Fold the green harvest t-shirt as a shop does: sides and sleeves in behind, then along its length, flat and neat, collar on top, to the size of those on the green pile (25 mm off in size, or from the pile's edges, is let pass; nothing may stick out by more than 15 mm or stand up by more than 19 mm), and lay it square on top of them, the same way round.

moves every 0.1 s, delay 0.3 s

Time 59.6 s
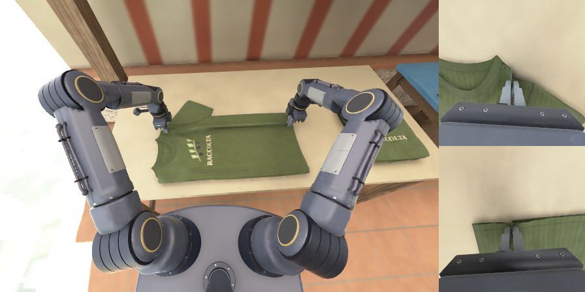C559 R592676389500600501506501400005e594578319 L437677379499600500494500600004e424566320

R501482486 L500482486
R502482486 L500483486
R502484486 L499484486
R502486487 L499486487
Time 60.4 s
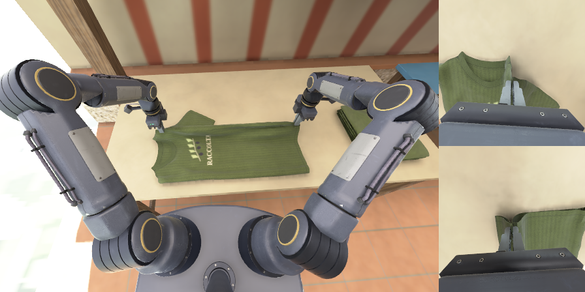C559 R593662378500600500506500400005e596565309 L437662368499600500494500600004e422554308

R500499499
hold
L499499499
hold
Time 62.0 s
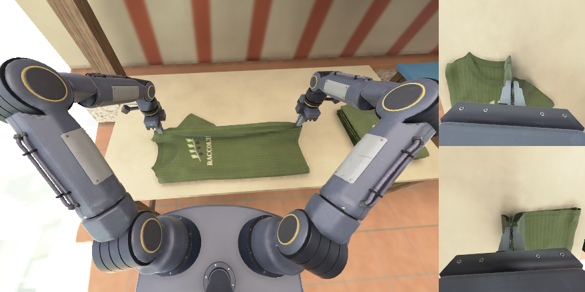C559 R594659375500600500506500400005e597561305 L437659365500600500494500600004e421551304

R502484482 L500484483
R501482481 L500482481
R501481480 L500481479
R502481478 L500481478
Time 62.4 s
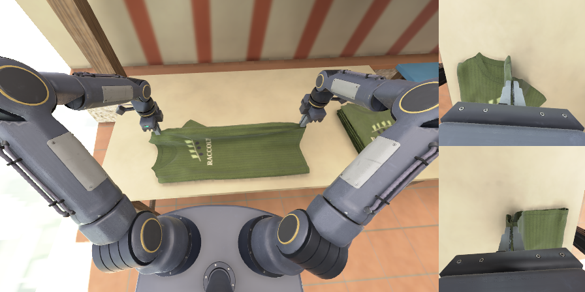C559 R595653369500600500507501400005e597555299 L437653359501600500494500600004e421545297

R502481477 L501481478
R502480477 L501480477
R502479477 L500480476
R502480476 L500481476
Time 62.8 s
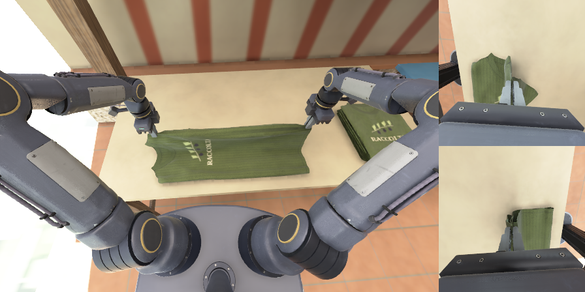C559 R595645360500600501507501400005e596548289 L437645350501600501494499600004e421540286

R502481476 L501481476
R501481476 L501481476
R501482477 L501482477
R502482477 L501483477
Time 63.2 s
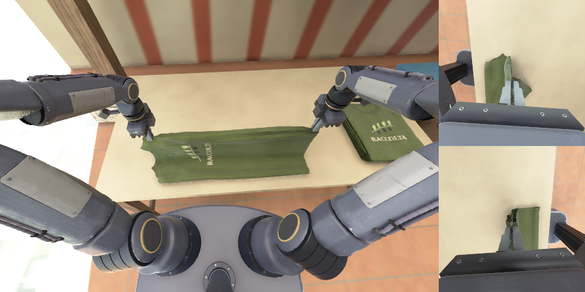C559 R596638352500600501507501400005e594543281 L438638341500600501494500600004e421536277

R502483478 L500484478
R501484478 L500484479
R501486480 L501485480
R502487482 L501487481
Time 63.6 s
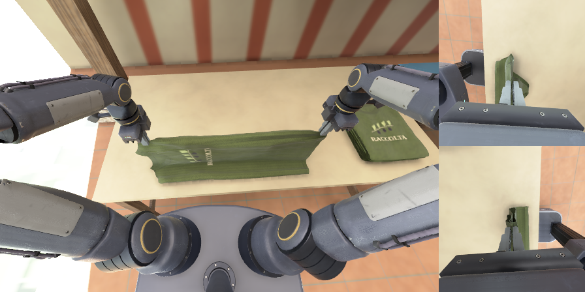C559 R597630342500600501507501400005e591538270 L439630331501600501494500600004e422533264

R501487483 L500488482
R501489484 L500489484
R501491487 L500491487
R501495492 L500495493
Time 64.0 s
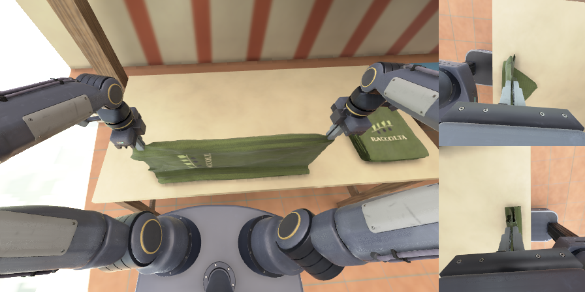C559 R597623333500600501507501400005e586535262 L439624323500600500494500600004e424532253

hold
hold
hold
hold
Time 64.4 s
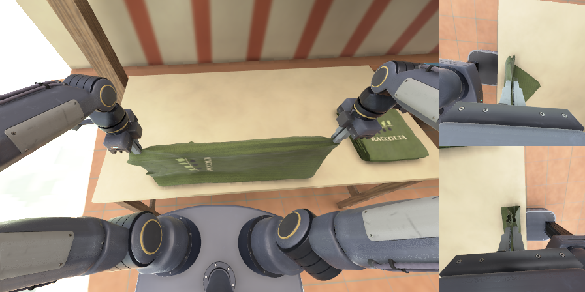C559 R597620328500600500507500400005e583533257 L439620318501600500494500600004e424533247

R500499499
hold
hold
hold
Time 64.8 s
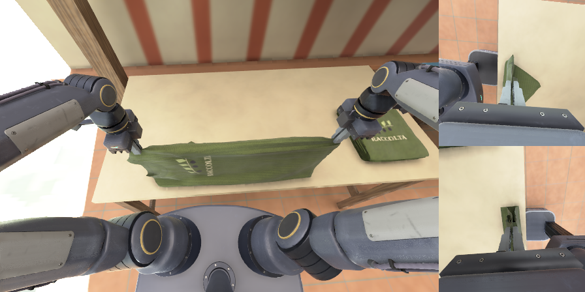C559 R597620328500600500507500400005e583533256 L439620318501600500494500600004e424533247

hold
hold
hold
hold
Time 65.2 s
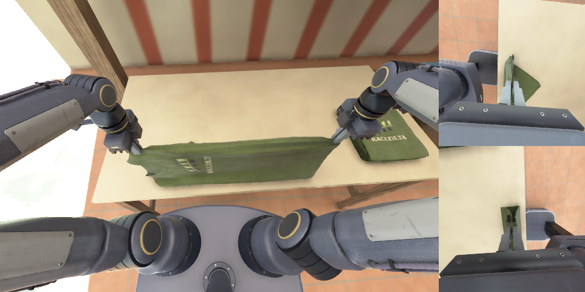C559 R597620328500600500507500400005e583533256 L439620318501600500494500600004e424533247

hold
hold
hold
hold
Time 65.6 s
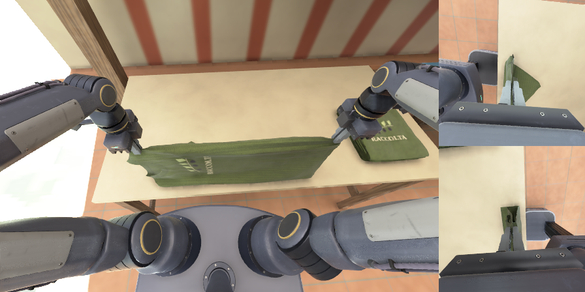C559 R597620328500600500507500400005e583533256 L439620318501600500494500600004e424533247

hold
hold
hold
hold
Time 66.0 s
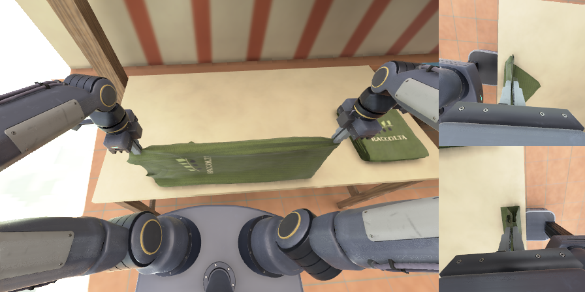C559 R597620328500600500507500400005e583533256 L439620318501600500494500600004e424533247

R500504501499501499500 L500504500499501501500
R499510503497501499500 L500510502498501501500
R499513506496500499500 L500514506497500500500
R500514507496500499500 L500515508496499500500
R499515509496500500500 L499515509496500500500
R499516512496500500500 L499515510496500500500
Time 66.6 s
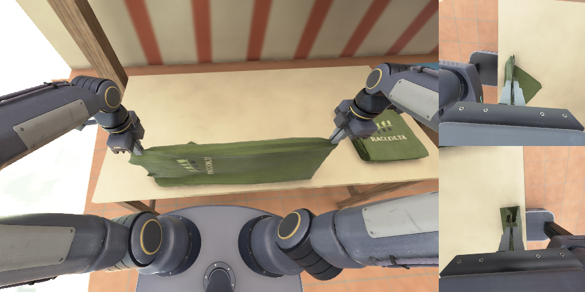C559 R597623329500600497506497400005e585534259 L439623319500600498495502600004e424533249

R499516514496500500500 L498516513496500500500
R499516516496500499500 L498516516496500500500
R499515516496500499500 L498516517495500500500
R499515517496500499500 L498516517495500500500
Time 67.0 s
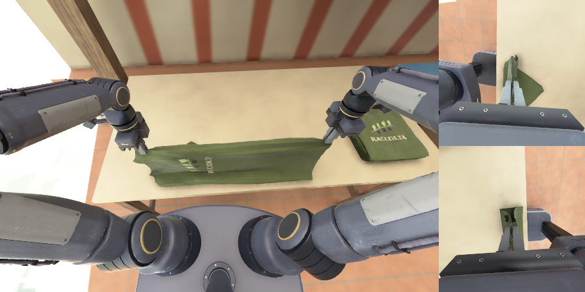C559 R597631335501599490506490401005e591538271 L439631325500600490494510599004e422533265

R499516517496500500500 L499516517496500500500
R499516516496500500500 L499515516497500500500
R500515515496500499500 L498515515497500500500
R499514514497500499500 L498515514497500500500
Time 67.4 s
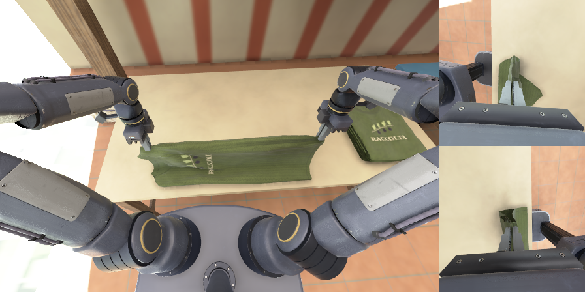C559 R596638343501599484506483402005e594544283 L439639333501599483494517598004e421537280

R499514513497500500500 L498514514497500500500
R499513512498500500500 L499512513498500500500
R499510511498500499500 L499510510499500500500
R499508509 L499509508499500500500
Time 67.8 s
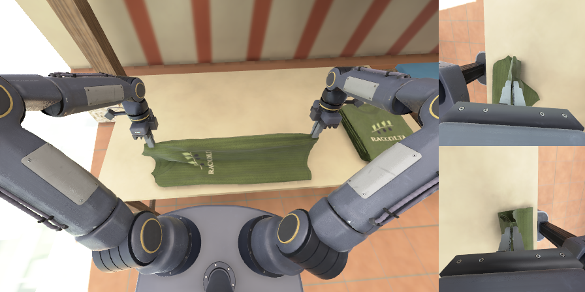C559 R596644349502598479505479402005e596549291 L438645339501598479494521598004e421541288

R500504504 L499505505499500500500
hold
hold
R500499499
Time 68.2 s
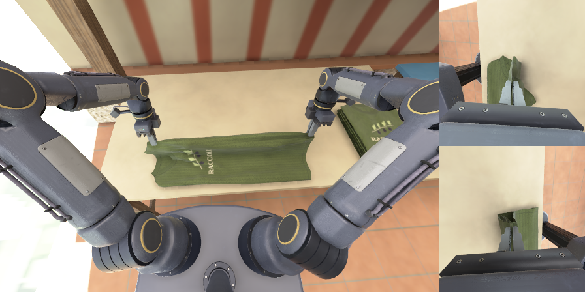C559 R596649354502597476505476403005e596554298 L438649343501597476495524597004e421545296

hold
hold
hold
hold
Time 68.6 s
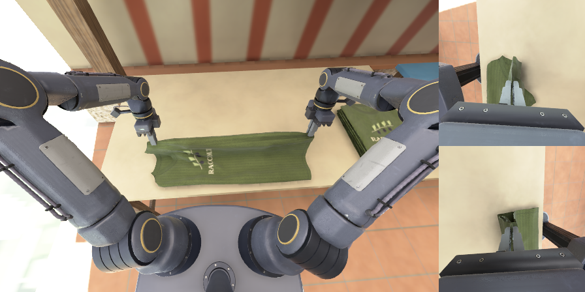C559 R596649354502597476505476403005e596554299 L438649343501597476494524597004e421545297

hold
hold
hold
hold
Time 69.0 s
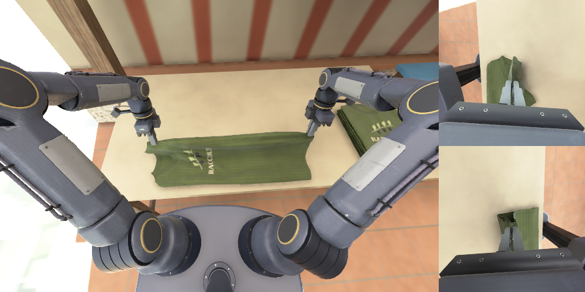C559 R596649354502597476505476403005e596554299 L438649343501597476494524597004e421545297

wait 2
R499501504498499501500 L500501504499500500500
R499503509496499501500 L500502509497500499500
R498505514496500500500 L499504513496500499500
R498506515496500499500 L498506515495500500500
R499507515495500499500 L498508515495500500500
R499509516495500500500 L499509516495500500500
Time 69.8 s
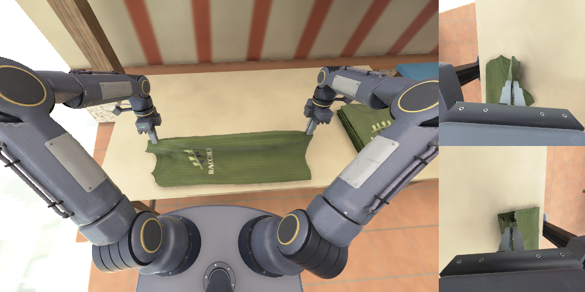C559 R595651358501596472506472404005e596559304 L438650347502596472495528596004e421548301

R499512517495500500500 L499511517495500500500
R499513516495500499500 L499513516495500500500
R499514515495500499500 L498514515496500500500
R499514514496499499500 L498515514497500500500
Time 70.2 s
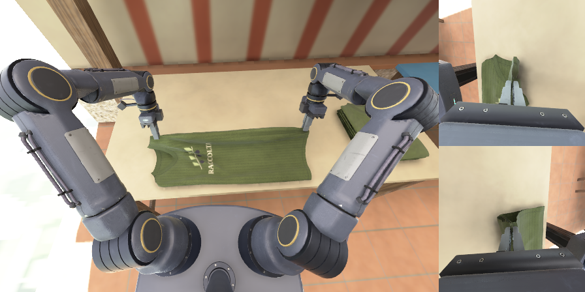C559 R595654364501594465506465406005e594565311 L437654354502594465495535594004e422554309

R499515513 L499515513497500500500
R499514511498500500500 L499514512498500500500
R499512509 L499512509499500500500
R499510507 L499510507
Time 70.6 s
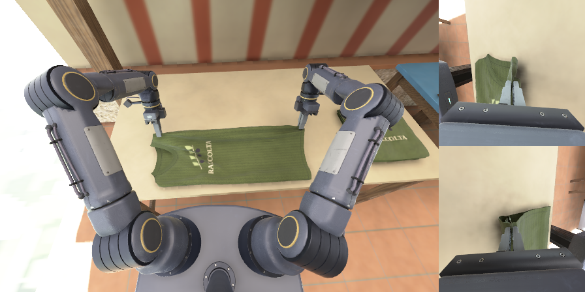C559 R595661372503591459506459409005e590579322 L437661361502591459495541591004e424565320

R499505503 L499505503
hold
hold
hold
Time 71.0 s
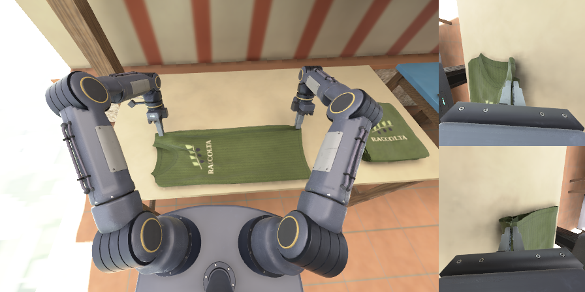C559 R594666375502591458506458410005e588585326 L437666365502591458495542591004e425571323

L500500500
hold
hold
R500499499
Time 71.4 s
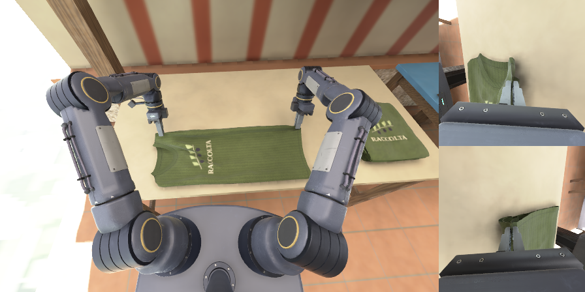C559 R594666375502591458506458410005e588585326 L437666365502591458495542591004e425571323

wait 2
R500501502 L499502502
R501503505 L499504505
R500506507 L499506507
R500507507500500499500 L499507508
R500507508 L499508508
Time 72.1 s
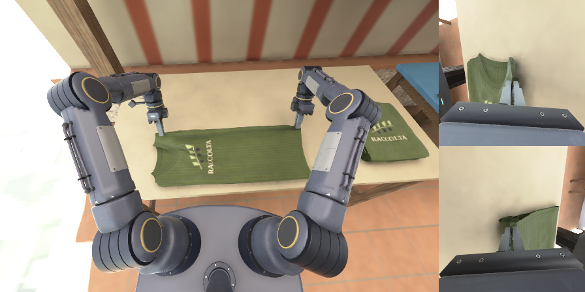C559 R594666376502591458506458409005e588586327 L437666366502591458495542591004e425571324

R500508508 L499509508
R499510507 L499510508
R499511508 L499510508
R500510507 L499510507
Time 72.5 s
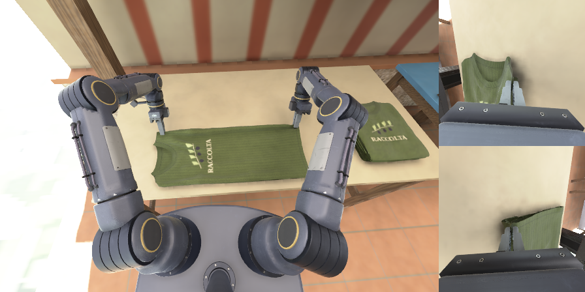C559 R594669380503591458506458410005e585592329 L437670369502591458495542591004e426576327

R500510506 L499510506
R499510506 L499510506
R499509505 L499509505
R500508502 L499508504
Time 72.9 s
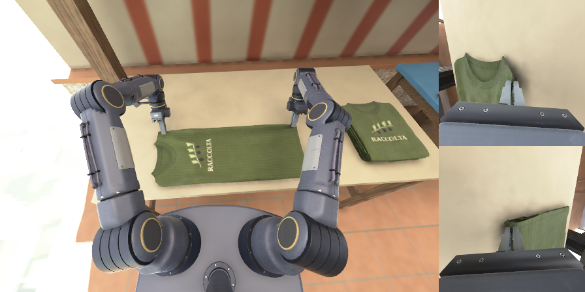C559 R594674383503591458506458410005e582601333 L436674373502591458495542591004e427582330

R500506500 L500506503500500500500
R499503499e489522502 L500504501
hold
hold
